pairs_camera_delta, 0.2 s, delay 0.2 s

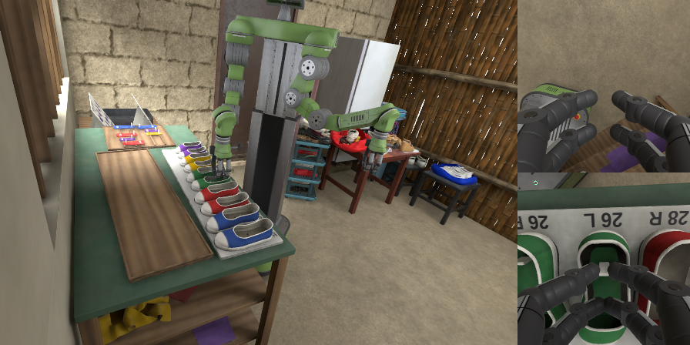R -166 8 1218, -13 88 45, 47 46 -75, 6, tips 19 -10 146, 18 11 146, -18 5 145, -18 -6 145. L 505 -20 1297, -13 89 44, -10 43 -90, 12, tips 18 15 147, 18 -14 147, -18 -14 147, -18 14 147. Base. Camera 1420, 13 -89 -44

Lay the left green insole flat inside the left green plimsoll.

R: position x=+1 y=+1 z=+2 rotation rx=-1.5 ry=-1.3 rz=+2.0 grip=+6 thumb thumb_x=+0 thumb_y=-4 thumb_z=-1 index index_x=+0 index_y=+3 index_z=-1 middle middle_x=+0 middle_y=+4 middle_z=-1 ring ring_x=+0 ring_y=-4 ring_z=-1 | L: position x=+0 y=+0 z=+0 rotation rx=-0.1 ry=+0.0 rz=-0.1 grip=+1 index index_x=+0 index_y=+0 index_z=+0 middle middle_x=+0 middle_y=+0 middle_z=+0 ring ring_x=+0 ring_y=+0 ring_z=+0 | base forward=+0 left=+0 turn_left=+0.0
